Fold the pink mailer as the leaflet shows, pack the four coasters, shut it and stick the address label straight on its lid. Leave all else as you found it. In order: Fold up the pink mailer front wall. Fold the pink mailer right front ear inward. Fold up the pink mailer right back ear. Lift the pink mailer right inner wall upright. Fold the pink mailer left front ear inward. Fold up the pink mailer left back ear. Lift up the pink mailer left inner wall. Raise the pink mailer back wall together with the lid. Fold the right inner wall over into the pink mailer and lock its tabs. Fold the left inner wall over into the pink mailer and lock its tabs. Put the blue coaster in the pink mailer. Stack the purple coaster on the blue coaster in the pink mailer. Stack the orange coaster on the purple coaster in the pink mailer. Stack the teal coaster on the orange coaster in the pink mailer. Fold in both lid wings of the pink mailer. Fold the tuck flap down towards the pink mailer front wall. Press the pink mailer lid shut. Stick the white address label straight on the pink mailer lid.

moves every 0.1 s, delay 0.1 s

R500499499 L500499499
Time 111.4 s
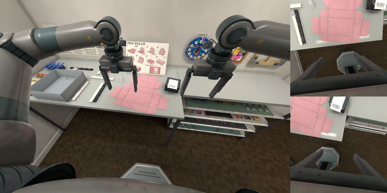C548 R562590331500600499599500489128e639533297 L470593345500600500599500489128e387538334

B501504498
B502513494
B505525488
B508538482
B510548478
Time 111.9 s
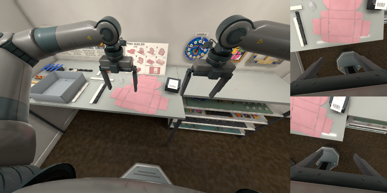C548 R562590332499600500599500488128e639533298 L470592346499600500599501489128e387538333

B511556475
B512560472
B513562470
B513561471
B512557473
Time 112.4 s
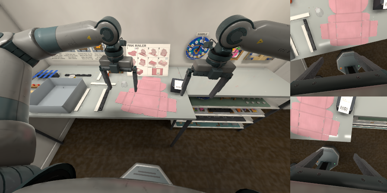C548 R563590331500600499599500488128e642533298 L470593346500600500599500489128e389538332

B511551476
B509542480
B506532485
B503520491
hold
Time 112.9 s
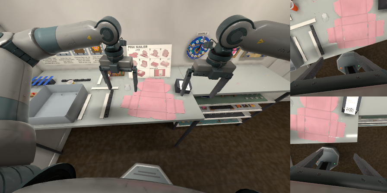C548 R563590331500600499599500488128e641533297 L471593345500600500599500489128e389538333

hold
hold
hold
hold
hold
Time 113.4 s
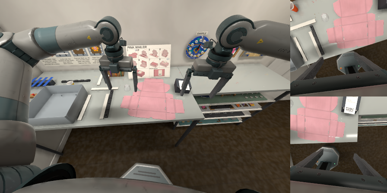C548 R562590331500600499599500488128e639533297 L470593345500600500599500489128e387538334

hold
hold
hold
R487513503501514500462 L513515510498500500500
R472527507501527501500 L526531521495500501500
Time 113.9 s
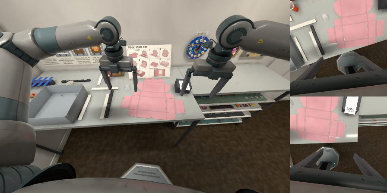C548 R562590331500600499599500488128e639533297 L470593346500600500599500489128e387538334

R462538510501537501500 L536543530493500501500
R460540511501540502500 L538545533492500501500
R460539510502540502500e470512529 L539545531493500500500
R460538509502540502500 L539544530493500500500
R460538509502540501500 L539544530494500500500
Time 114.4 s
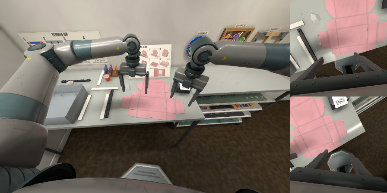C548 R546607336499600501578501437090e629538308 L486611358498599488599500489128e403548342

R461539509502541501500 L538545531494500501500
R461539510502540502500 L537546530494500501500
R461539510502540502500 L534546528495500500500
R461539510502540502500 L527545521496500500500
R462541509502539501500 L517545513
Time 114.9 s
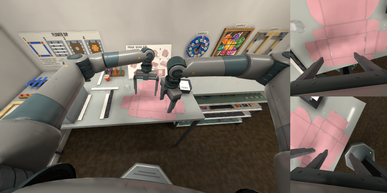C548 R529624341500600504527504404090e613547320 L502632371497597477599500488128e426561348

R469544507502531501500 L508544506
R478546505502522501500e476530510 L503541502
R488546502502512501500 L501528500
R495542501
R499529499
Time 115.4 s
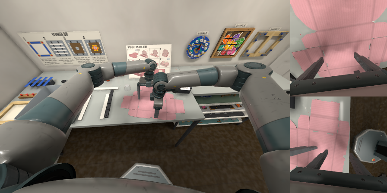C548 R519644344501600506489506401090e601560327 L506649374497597476599500488128e435571347

hold
hold
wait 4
L500498499
hold
hold
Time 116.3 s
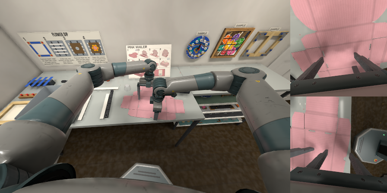C548 R518650344501600507489507401090e600565327 L505649374497597476599500489128e434572347

hold
L499506498
L499513498499500500500
L499517498
L499515499
L499509499
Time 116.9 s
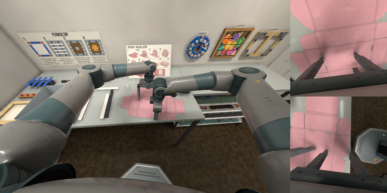C548 R518650344501600507489507401090e600565327 L505652374497597475599500489128e435574347

L498506499
R500499498 L498506497e501501500
R499499498499500500500 L498506495
R499498497 L498506493
R499498497 L498506491
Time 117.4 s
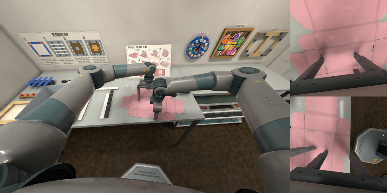C548 R518650344501600506489506401090e600565327 L505653374497597476599500488128e435574347

hold
R500499498 L498506493
hold
hold
R500503500 L498507497
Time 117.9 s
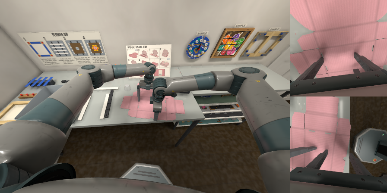C548 R518649343501600506489506401090e600565327 L505653373498597477599500489128e434573347

R500507501 L498509498
R500510502 L498511498
R500511503 L497514498
R500509503
R500507504 L497514497
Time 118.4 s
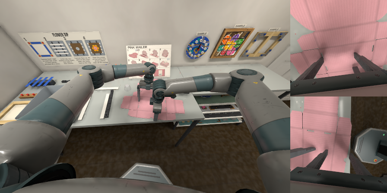C548 R518653344501600506489506401090e600567328 L505654374498597476599500488128e434574348

R501504509 L497514494
R501502514 L496514492
R501498513 L496514491
R501496510
R501492510
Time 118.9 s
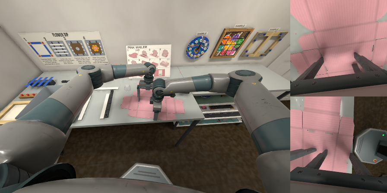C548 R519654346501600504489504401092e599568328 L505653374498597478599500489128e433574348

R500490509 L497514491
R500486510504501500500
R500483511 L497514492497500501500
R501478513505501500500 L498514493
R501477514505501500500 L498514494
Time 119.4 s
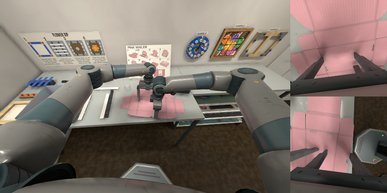C548 R519650347501600504490504401092e599566328 L505653374498598478599500489127e433574348

R500484509 L498514495
hold
hold
hold
hold
hold
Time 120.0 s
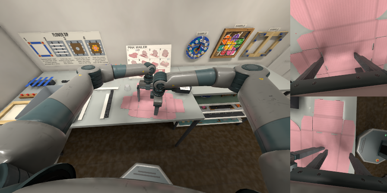C548 R519645351501600508489508401090e600562328 L505653374498597477599500489127e433574348

hold
R500500500
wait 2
R500502491499499500500
R499505484498498500500
R499511482
R499515487
R500516493499499500500
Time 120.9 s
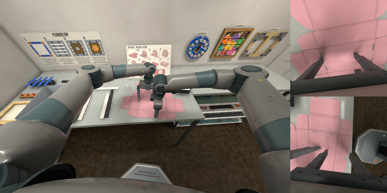C548 R519647346501600507490507401090e600563328 L505653374498597477599500489127e433574348

R500513498
R500512501 L498514498499499501500
R500511502 L498514501499498501500
R500510502
R500508504
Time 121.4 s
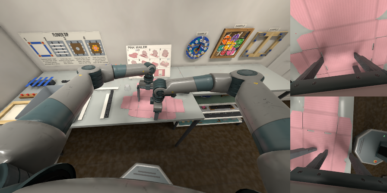C548 R519653346501600506491506401090e600567328 L505654374498597476599500489128e434574348

R501505510 L497514497
R501502515e498498501 L497514494
R501499515e499496501 L497514493
R501496512e499495501
R500493510e500494501 L498514492498498500500
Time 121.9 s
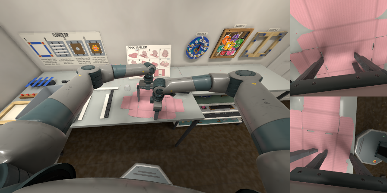C548 R519655348501600504492504400092e599568328 L505654374498597478600500490127e433574348

R500490508 L498514493
R500486509504501500500
R500483511 L498514494
R500479513505501500500 L498514496
R500478513505501500500 L498514497
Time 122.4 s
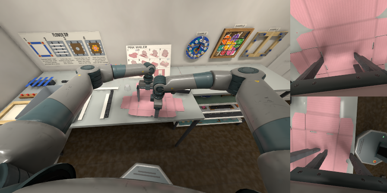C548 R520650349501600505492505400092e599565328 L505653374498597478600500491127e433574348

R499483510
hold
hold
hold
hold
R500502492499499501500
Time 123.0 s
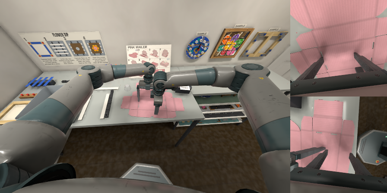C548 R520645352501600509491509401090e600561328 L505654374498597476600500491128e433574348

R500505485498498501500
R500511483498498500500
R500515488498498500500
R500516494
R500514499 L498514498
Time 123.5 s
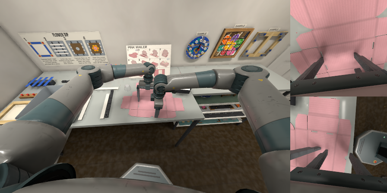C548 R519648348500600507494507400090e601563328 L505654374498597476600500491128e433574348

R500512501 L498514501499498501500
R500511502 L498514505499497501500
R500510503
R500509505 L497514504
R500506511 L497514499501498500500
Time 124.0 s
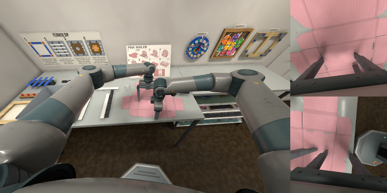C548 R520653348500600506494506400090e600567328 L505653375498597475600500492128e435574349

R500502515 L497514495
R501499515 L497514494
R500496512
R500492511
R500489511
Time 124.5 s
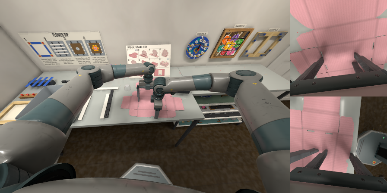C548 R520654350500600503495503400093e599568328 L505654375499597477600500493127e433574348

R500486512504501500500 L497513495
R500483513505501500507 L497513497
R500479515506501500500 L497513498
R501478517507501500500 L497513499
R500484515
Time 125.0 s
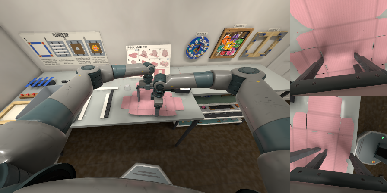C548 R520649351500600504495504400094e600564329 L504654375499597477600500493127e433574349

L497513500
hold
R500500507
hold
hold
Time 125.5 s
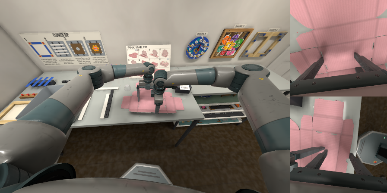C548 R520645354500600506495506400092e600562329 L505654375499597476600500493127e434574349

hold
R507501497503500501500 L497512496500498500500
R514502488503500502500e521498491 L497512493
R525509484
R528515482500499502500 L497511493
R529521488500499502500
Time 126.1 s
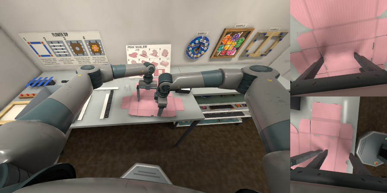C548 R526646349499600509495509401090e606561325 L505653374499597477600500493127e433574347

R526522495
R519516505 L498511494498498500500
R512506512
R508493513502500502500
R506482511504500504500
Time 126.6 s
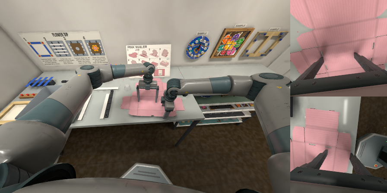C548 R534653349496600509495509400091e615566319 L504653374499597477600500494127e432574348

R506474514508500508500 L498512494
R505470518510499510500
R504472524510498510500
R503477528508498510500e518492487
R502484530507498509500e513496490
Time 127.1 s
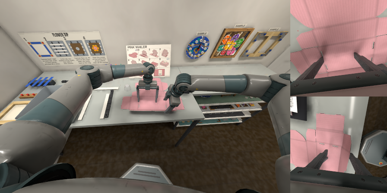C548 R537643356484597519495519402091e624563314 L504654374499597477600500496128e432574348

R501489530508499508500
R501495529508499506500
R501501528507499504500
R501508526505499502500
R501511521
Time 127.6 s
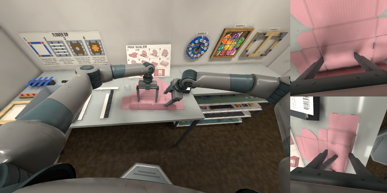C548 R537640368474593528495527404091e629563310 L504653374499597477600500496128e432574348

R501505499500500501500
R502498477497500502500
R509500463494499505500
R518507463493498507500
R529514474492498509500
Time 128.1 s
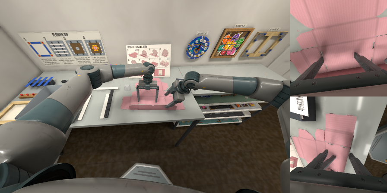C548 R540641363470592524495523403090e632565307 L504653374499597477600500496128e432574348

R535515488492498510500e527507469
R530508506494499507500
R519499518
R502491526
R488487528
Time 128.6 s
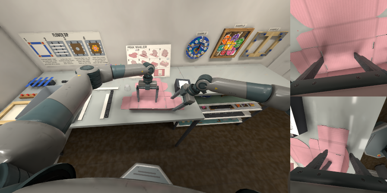C548 R551645362460590515495514401091e641567297 L504654374499597477600500496128e432574348

R475488523500500500500
R466491517
R461497509
R461502503
R465507493
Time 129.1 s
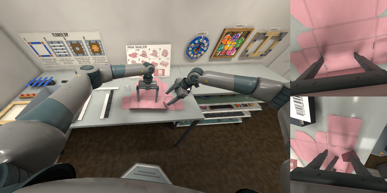C548 R540642370460590515495514401090e633566306 L504654374499597477600500496128e432574348

R472509489500499500500e485504512 L498512495501500500500
R485498500501494497500 L498513494510500500500
R498483517502488493500 L498513492522500500500
R508477528504479490500 L497512490531501500500
R513479529505471489500 L497509488535501499500
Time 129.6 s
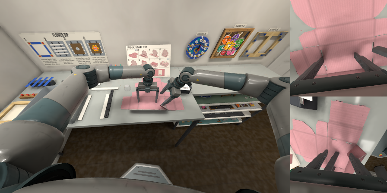C548 R532641372463592513505516401090e625566313 L504654373500600495600500497128e427573347

R516487524506465490500 L497507486536502499500
R516493519506463490500 L498506485537502499500
R516497515506462490500 L498507484537501499500
R515500514506462490500 L499506485535501499500
R515503514506462490500 L500507489523501499500
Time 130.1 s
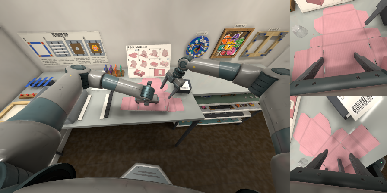C548 R539636381473596504557519420090e617560318 L504653370502585552600500496128e421572346

R515506513506462490500 L500508494
R514510512506462490500
R514516511506461491500
R513525510505461490500
R513530507504464491500
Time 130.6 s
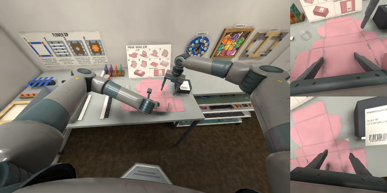C548 R546641387486599500594513467090e611560323 L504653369503575566600500496128e424577346

R508523504503475493500
hold
hold
hold
hold
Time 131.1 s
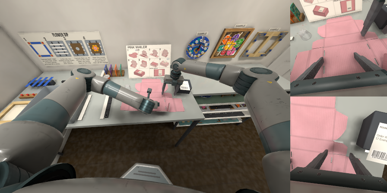C548 R548648388494600500600506495090e607563324 L504653369503576565600500496128e424577346

R504511501500499500476e497505501
R507521502500498500500e496511501
R506522502500498500500e496511501
R501514501
R496505500
R493500500
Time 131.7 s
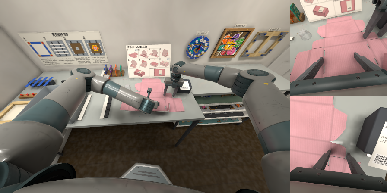C548 R550654389494600500600506497066e606566324 L504652369503576565600500496128e424577346

R492498500
R494496500
R495493499
R495490499
R493486499
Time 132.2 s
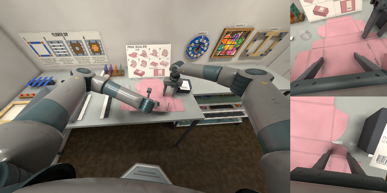C548 R549653389495600500600505497068e605565325 L504652369503576565600500496128e423577346

R491481499500500502500
R487476500500500504500
R482474500500500506500
R477478500500499508500
R472485500500499509500
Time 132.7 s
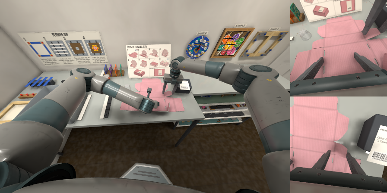C548 R546645389492600500600508497068e605561325 L504652369503576565600500496128e423577346

R466491500500500509500
R461497500500500509500 L501509497498501500500
R457506501
R457517501
R462529501500499502500
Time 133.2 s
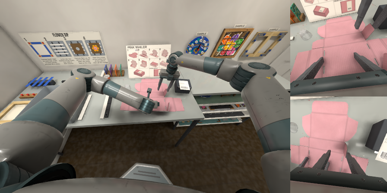C548 R534637391484599501599516497066e601560328 L504652370502575566600500496128e424577347

R472537501500500499500
R481534501500500497500
R488520499501500495500
R497497491501500498500
R505472482501500502500
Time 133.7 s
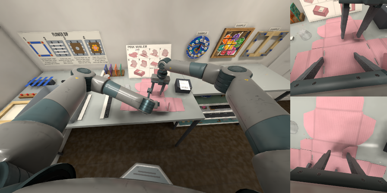C548 R522649390487599500599513497066e590566331 L504652369503576565600500496127e424577346

R518460470501500505500
R528463459
R541475457e556483476
R551486461499500500500
R560498470499500498500
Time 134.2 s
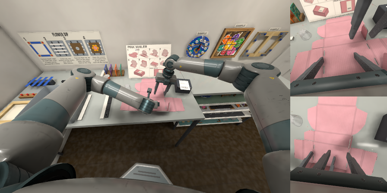C548 R530637378484599502599516497066e607558325 L504652369503575566600500496127e424577346

R564507478498500497500
R562515485498500496500
R557522489499500495500
R550528493499500494500
R543530495500500494500e513510488
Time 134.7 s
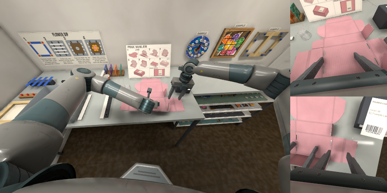C548 R556640368488599501599512497066e627558312 L504652369503575566600500496127e424577346

R528522498e506506494
R514512499500500497500
hold
hold
R500499500500500500500
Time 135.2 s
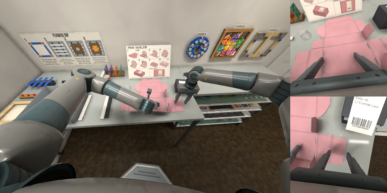C548 R568650367494600500600506497066e631562309 L504653369503575566600500496127e424577346

hold
R500501499
R498509500500499500500
R497517500
R496517500
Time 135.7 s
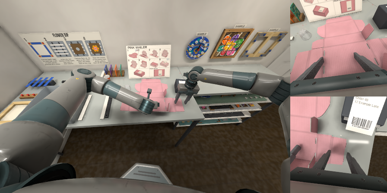C548 R568650367494600500600506497066e631562309 L504653369503575566600500496127e424577346

R496512500
R494505500
R491500500
R491494500
R494489500
